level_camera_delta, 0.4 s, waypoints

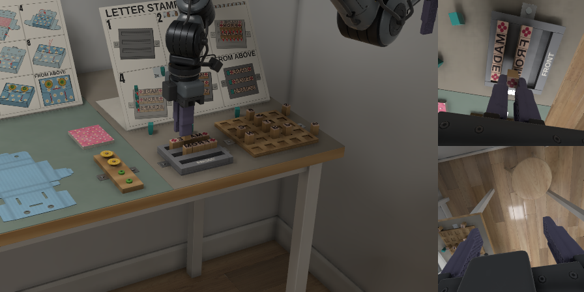R 494 477 1453, 0 100 0, 51 0 -86, 94. L -45 717 1453, 0 100 0, 51 0 -86, 15. Base. Camera 794, 2 46 89, 100 -5 0

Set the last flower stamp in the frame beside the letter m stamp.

R500500500 L488505482500500500493 B500500500
